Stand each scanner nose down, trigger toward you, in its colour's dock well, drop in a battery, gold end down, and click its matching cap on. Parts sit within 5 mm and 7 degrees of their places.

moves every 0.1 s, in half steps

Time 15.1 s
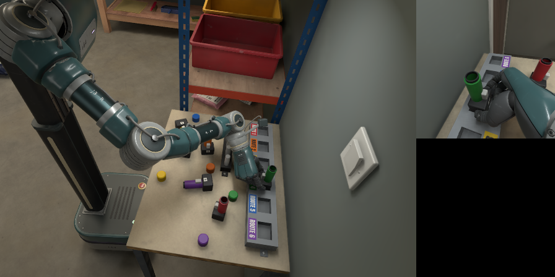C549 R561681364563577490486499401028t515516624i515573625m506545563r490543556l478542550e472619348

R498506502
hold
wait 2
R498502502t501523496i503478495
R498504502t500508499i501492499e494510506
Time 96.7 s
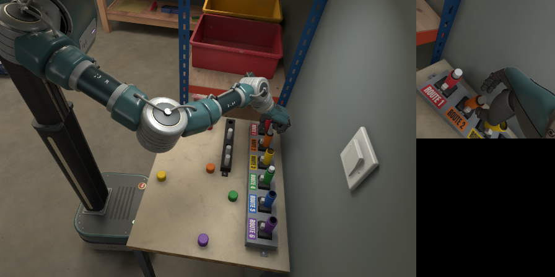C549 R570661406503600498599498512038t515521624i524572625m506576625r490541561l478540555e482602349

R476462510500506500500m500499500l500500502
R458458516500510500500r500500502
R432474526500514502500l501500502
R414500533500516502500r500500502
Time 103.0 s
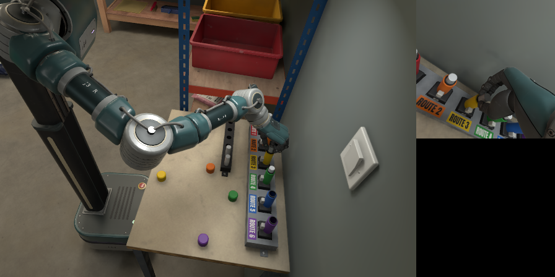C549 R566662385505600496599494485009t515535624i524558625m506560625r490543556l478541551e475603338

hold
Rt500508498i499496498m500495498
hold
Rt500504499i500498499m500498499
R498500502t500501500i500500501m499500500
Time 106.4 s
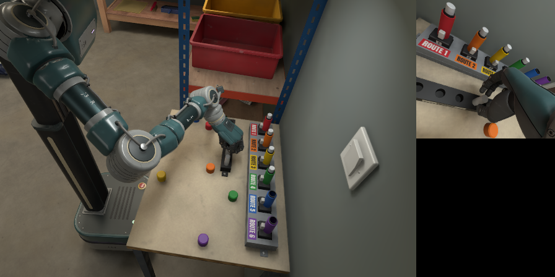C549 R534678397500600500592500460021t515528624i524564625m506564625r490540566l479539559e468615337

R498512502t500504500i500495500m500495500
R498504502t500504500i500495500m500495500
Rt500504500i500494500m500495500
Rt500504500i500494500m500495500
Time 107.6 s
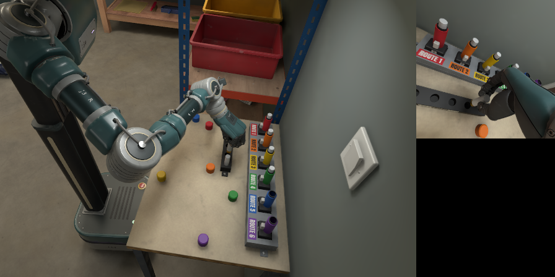C549 R535666395500600500592500460010t515533624i523556626m507558625r490540562l479540555e469610335

R524412454l500500498e498454464
R534418438r500500497l500500498e492452460
R541432422t501511497i499494498m499494497l500500498e486456458
R545446412t501513496m499493497r500501497l500501498e480462460
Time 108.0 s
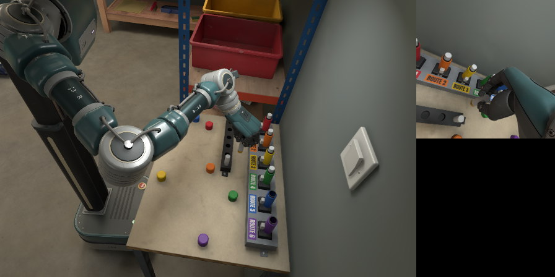C549 R542651381500600500592500460009t515533624i524556626m506558625r490540559l479540553e467601327

R551462404e478468464
R553474400l500501499e480474470
R553488400r500501499l500501499e482478474
R551498400
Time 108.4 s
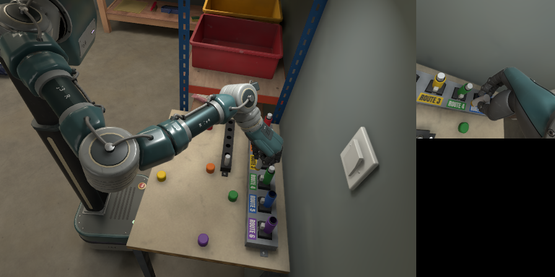C549 R553647360499600500592501460009t515533624i524556626m506558625r490541557l478542551e463595321

R547506410t501514496i499493497m500493497r499502499
R539510422
R526510448
R514508468
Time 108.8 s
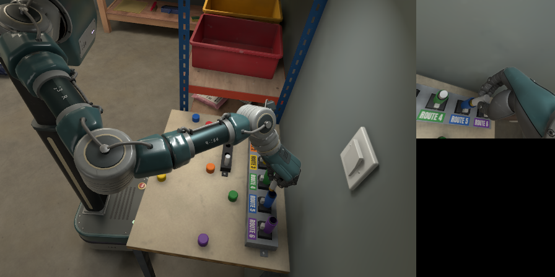C549 R561649345499600500592501460009t515533624i524556625m506558625r490542556l478542551e462594319

R506504488
Rt500509497i499496499m500495498
R498498504
hold
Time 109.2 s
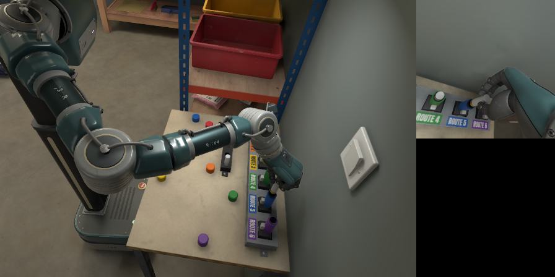C549 R561649344500600500592500460009t515533624i524556625m507558625r490542556l478542551e462594319

hold
hold
R498504504498500498500t501511497m499494497
R498510504496500498500
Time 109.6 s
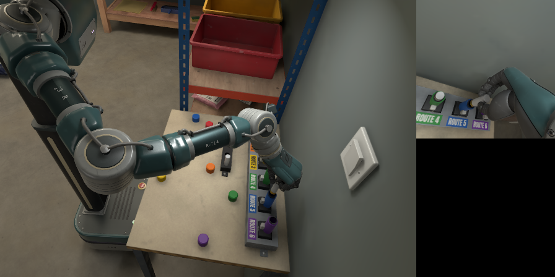C549 R561650344500600499592499460009t515533624i524556625m506558625r490542556l478542551e462595319

R498518504
R498526504i498495498
R498536504498500500500t501512497
R498540502
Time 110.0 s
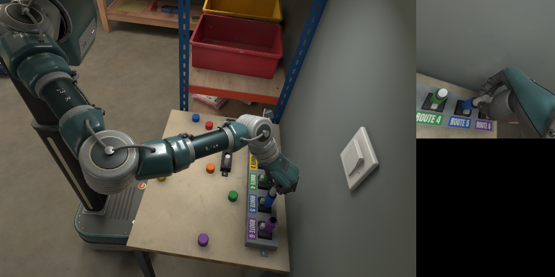C549 R561656344500600497592499460009t515533624i523556625m506558625r490542556l478542551e463597321

R498536502
R496530502
R496518502500500498500i499494498
R498504502
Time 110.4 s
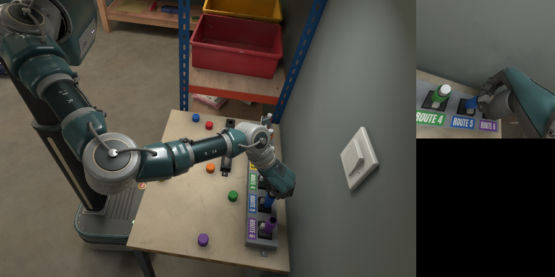C549 R561662344501600497592498460009t515533624i524556625m506558625r490542556l478542551e462600322

hold
hold
R498500502t500506498i499497499m500497499
R498502502t500501500i499500500m500499500
Rt500499500i500501500m500501500
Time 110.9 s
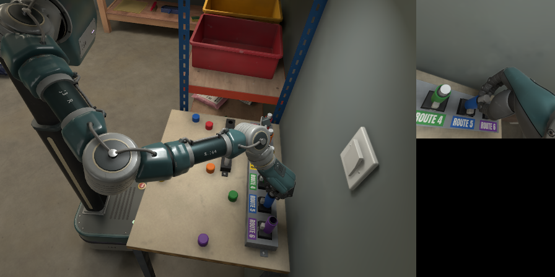C549 R561662344501600497592498460010t515532624i523556626m506559625r490542556l478542551e462600322

Rt500499500i500502500m500502500
Rt500498500i500502500m500503500
Rt500498500i500503500m500503500
R498498502t500492500i500511500m500510500r500500503l501498502
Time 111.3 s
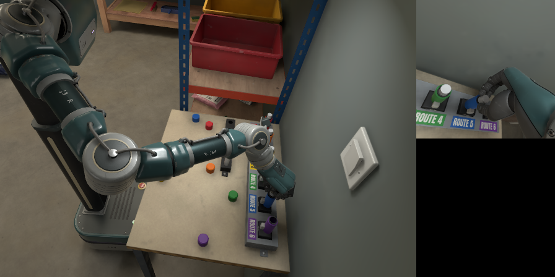C549 R561662344501600497592498460015t515530625i523559626m506561625r490542556l478542551e462600322

R498494502t500489500i500514500m500513500r500499504l501497503
R496484504t500492500m500510500r501497504l500498506
R492470510r500499505l500499504e502484494
R482460524
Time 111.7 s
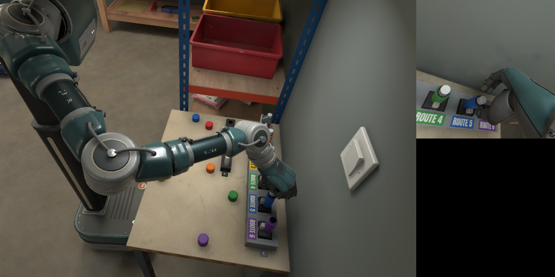C549 R561659345501600497592498460037t514521625i523572626m506573625r490540561l478539556e462599321

R470456542r500500504l501500502
R454470566500500502500r500500502
R441488584502500502500r500500502l500500502
R435512594r500500502
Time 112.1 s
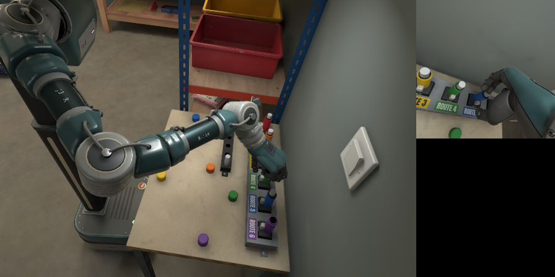C549 R553653357501600498592498460038t514520625i523573626m506573625r490540565l479539558e461598320

R433528592l500500501e502522512
R435542592e506526518
R437550588502500502500
R443554580
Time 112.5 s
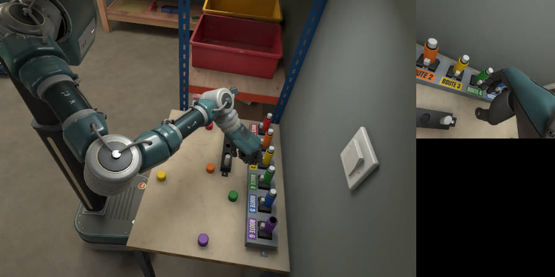C549 R540661375500600499592499460038t514520625i523573626m506573625r490540566l478539559e462604323

R452552566
R466542548
R478528532
R490514514
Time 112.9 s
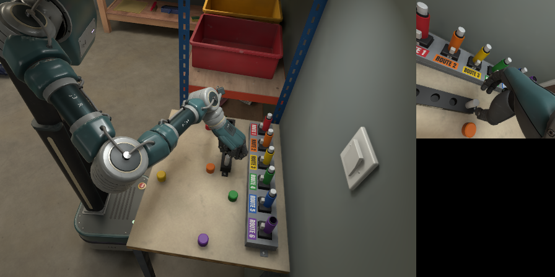C549 R533670386500600499592500460038t514520625i523573626m506573625r490540566l478539559e463610328

R494506506
R498500502
hold
Rt501504500i500496500m500497500
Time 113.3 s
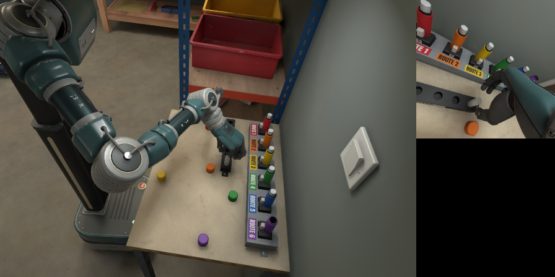C549 R532671386500600499592500460038t514520625i523573626m506573625r490540566l478539559e463611328

R498506502t501506500i500494500m500495500
R498514502t500506500i500494500m500495500
R498526502t500505500i500494500m500495500
R498532502t500505500i500494500m500495500
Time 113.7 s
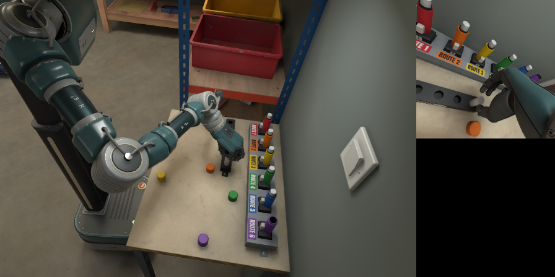C549 R532675386500600499592500460024t515527625i523565626m506567625r490540566l478539559e462612329

R498532502t500505500i500494500m500495500
R498526502t500505500i500494500m500495500e498504502
R498512502t500505500i500494500m500495500
Rt500505500i500494500m500495500
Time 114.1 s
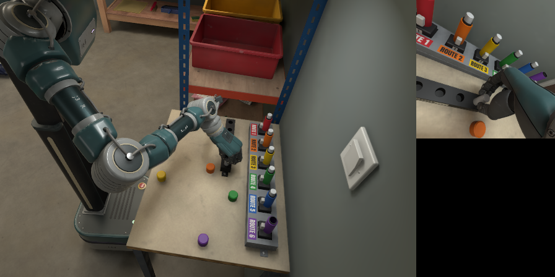C549 R532679386500600499592500460013t515532625i524559626m506561625r490540566l478539559e462613330

Rt500500499i500497500m500495500
R498500502t500500499i500499499m500495500
Rt500507498i499495498m500498499r500500499
R498498502t501514497i499494498m500498498r500500497l501501498
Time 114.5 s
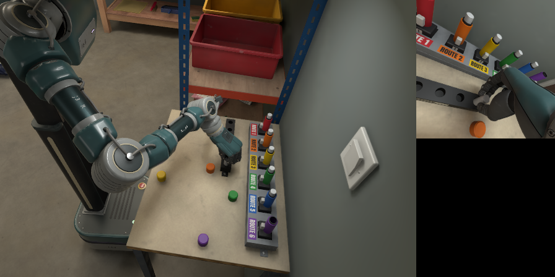C549 R532679386500600499592500460011t515532624i524557626m506558626r490540566l478539559e462613330

R498488502t501515496i499494498
R498474500t501513497m500496498r500500497l501500497
R502454496i499493498r500500497l500500498
R506440486t502511497m500494497r500500497l500500498
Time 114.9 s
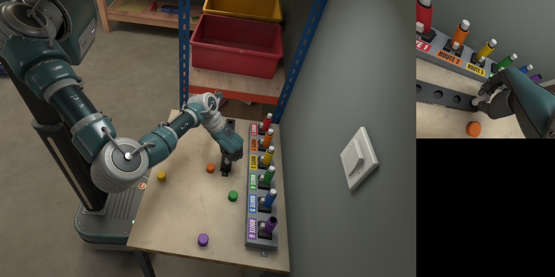C549 R533673386500600499592500460009t514534625i525557626m506560626r490540562l479540556e462612329

R514432466i498492498r500500497l500500498
R522434446t503512496i498492497m500493497r500500497l501501498e490456462
R531440424t503514496l500501498e484452456
R537446410t503516495i498491497m499493497r500501497l500501498e478454456
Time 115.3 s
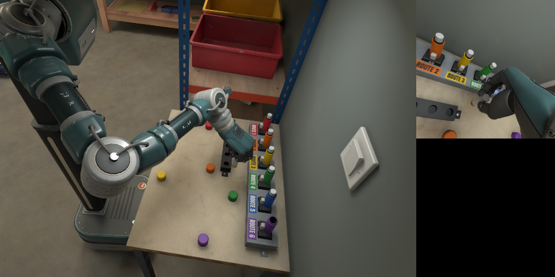C549 R538660373500600499592500460009t515534625i525556626m507559625r490540559l479541553e461604322

R541454400l500500498e474460460
R543458398l500501498e476462466
R543464398t503515495r499501499
R545466398500500498500
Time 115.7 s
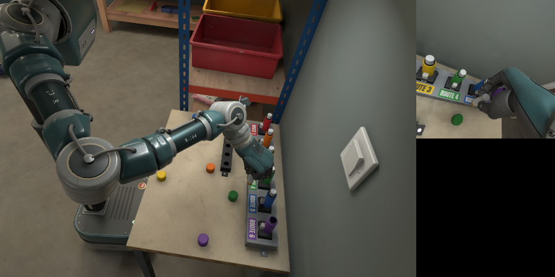C549 R547652351500600499592500460008t515534625i525557626m506559625r490541557l478542551e456596315

R543472396
R543478398r500502499
R539486404
R533492418
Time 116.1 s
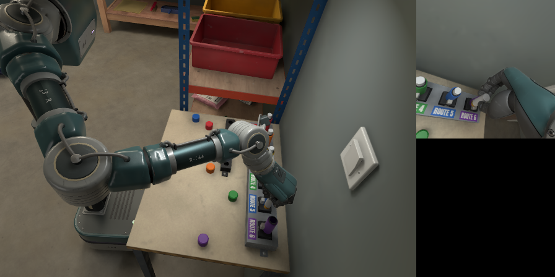C549 R555649330500600500592500461008t515534624i525557626m506559625r490543556l478542551e454593313

R522498442
R514500466
R504500488
R500498498
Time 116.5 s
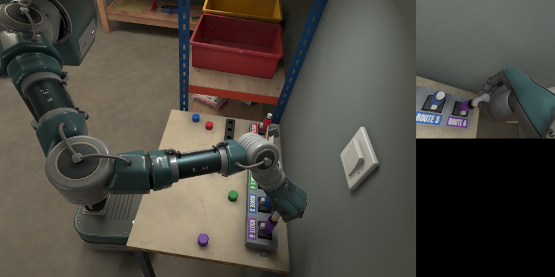C549 R558649323500600500592500461008t515534624i525557626m506559625r490543556l478542551e455592313

hold
hold
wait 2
R494504504502500496500
R492510504506500494500
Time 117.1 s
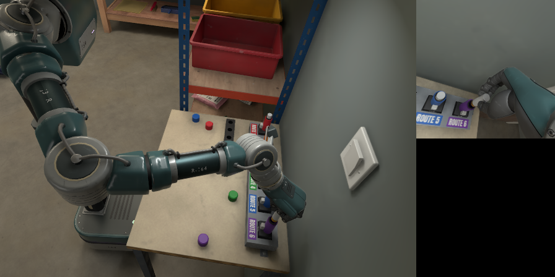C549 R558650324502600500592499461008t515534624i525557626m506559625r490543556l478542551e454593313

R492518502506500494500t504515495i497490496e494504496
R496524502504500496500e498504500
R496534502
R498540502
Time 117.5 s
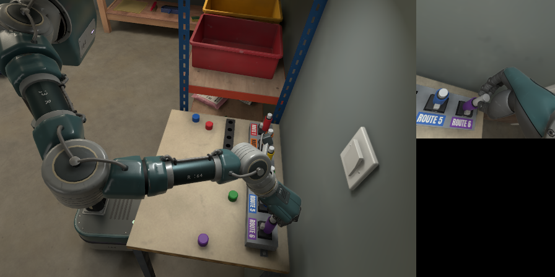C549 R558656324504600503592498460009t515534625i524557626m506559625r490543556l478542551e453594312

R498538502
R498532502
R496518504
hold
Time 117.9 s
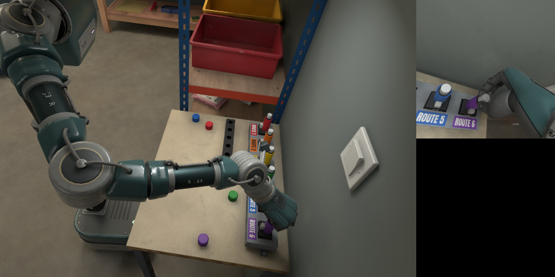C549 R558662324504600503592498461009t515534625i524557626m506559625r490543556l478542551e453597313

hold
hold
R498500502t501508498i499495498m500497499
R498502502t499500500i500499500m500499500
R498502502t500499500i500501500m500501500
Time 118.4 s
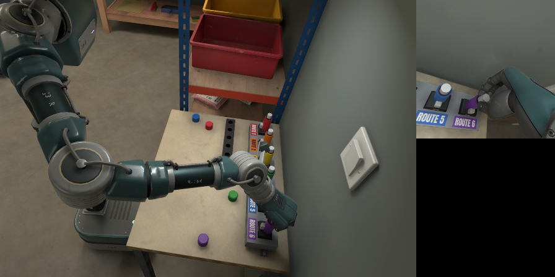C549 R558662324504600503592497460010t515533625i524557626m506559625r490543556l478542551e453597313

Rt500499500i500502500m500502500
Rt501499500i500503500m500503500
Rt500498500i500503500m500504501
R498498502t500492499i499510499m500511500r500498503l501498502
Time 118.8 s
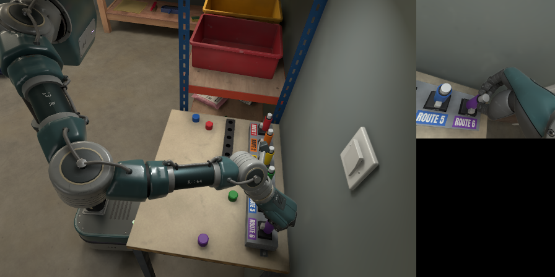C549 R558662324504600503592497460014t515531625i524560626m506560625r490543556l478542551e453597314

R498496502t500488499i499514499m500518500r500499503l501497503
R496484502t500484499i500517499m500525499r500498507l500498505
R490472502i500513500m501513500r500500504
R470462500t500493500m501503500r500500502l500500502
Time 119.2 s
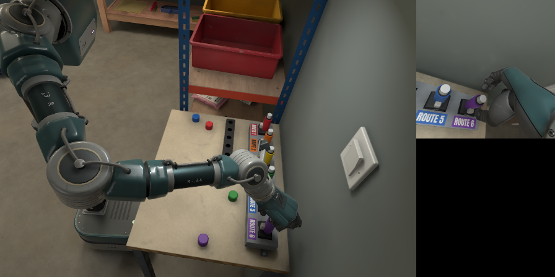C549 R557660323504600503592498460049t515516624i524577625m506583624r490541562l478539556e452596313

R448462498498498500500m500497501r500500502l501500502
R422478491
R402502489498498502500r500500502
R394528489498496504500r500500502l500500502
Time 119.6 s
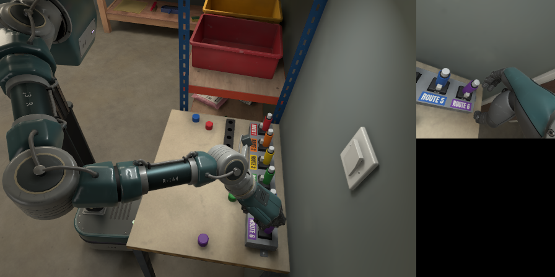C549 R543656322504600502592497461052t515513624i523580625m506580625r490541564l479539558e440592305

R396546491
R402562491500496504500
R408570493r500499501
R418576493498498502500e464490490
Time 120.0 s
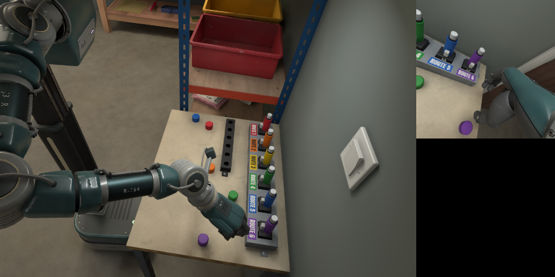C549 R522667320502600501593499464052t515513624i523580625m506580625r490541565l479539559e427588300

R430576496498498502500
R450564496498498502500
R468548498498498502500
R484524500
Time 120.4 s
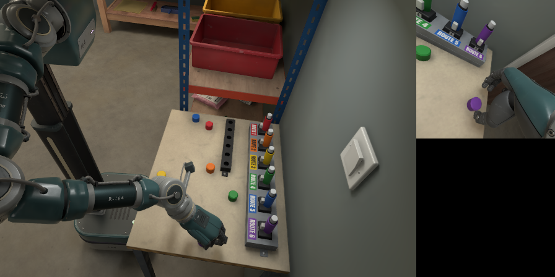C549 R512681318501600500594499465052t515513624i523580625m506580625r490540566l479539559e423589300

R494508504
R498498502
hold
hold
hold
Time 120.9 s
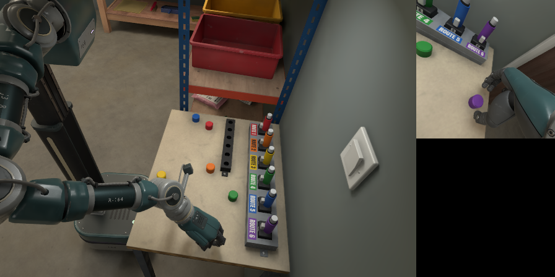C549 R511682318500600499594499465052t515513624i523580625m506580625r490540566l479539559e423589300

R500510502t500505500i500495500m500495500
R498522502
R498532502t500505500i500495500m500495500
R498534502t500504500i500495500m500495500
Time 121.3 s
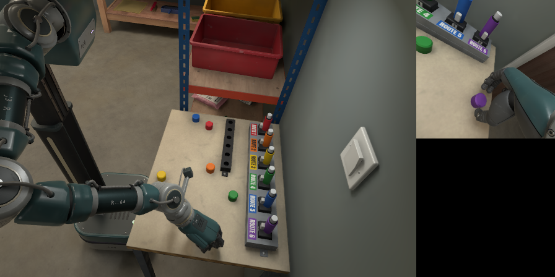C549 R511687318500600499594500465042t515518624i523575625m506575625r490540566l479539559e424592300

R498526504t500504500i500495500m500495500
R498514502i500495500m500495500
Rt500504500i500495500m500495500
R498502502t500504500i500495500m500495500
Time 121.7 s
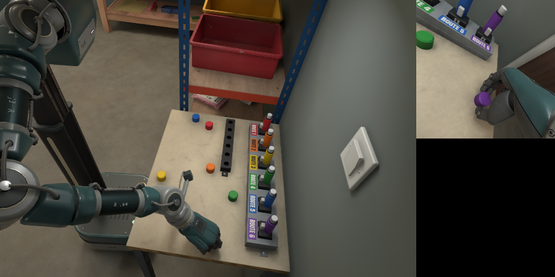C549 R511690318500600499594499465031t515522624i523569625m506569625r490540566l479539559e425594301

Rt500504500i500495500m500495500
Rt500504500i500495500m500495500
Rt500499500i500499500m500495500
R498496502t500504499i500498499m500499499
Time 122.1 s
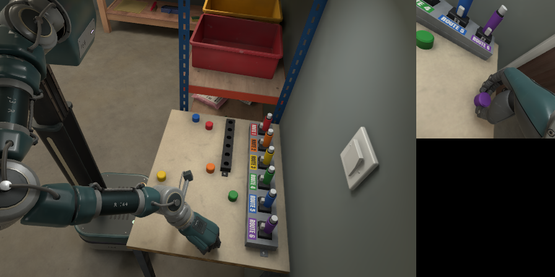C549 R511690318500600499594499465027t515522625i524565626m506564626r490540566l479539559e425594301

R502486502t501512497i499495498m500497498r500500498l500501498
R506472502t501518496i499493498m500495497r500500497l501500497
R520448504l501501497
R534428506500502500500i499491498m500493498r500500497l501501498
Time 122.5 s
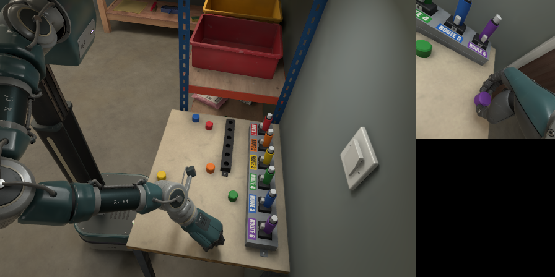C549 R514683319500600499594499465024t516526624i524565625m506565625r490540563l479540556e425592301

R554414508t501515496m500492497r500500497l501500498
R568410510500502500500t501516496l500500498
R578414513500502500500r500500497l500500498
R586420513500502500500l500500498e556502516
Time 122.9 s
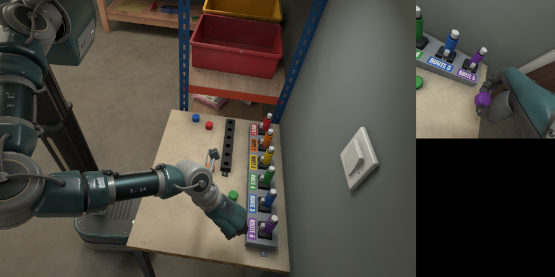C549 R529665320500600500593500463024t516526624i524565625m506565625r490540560l479540554e430590301

R592430513500504500500t501517495i499490497r500501497l500501498e566504522
R596438513l500501498e572506528
R596456515
R592472513498502500500m500492497r499501498l500501499
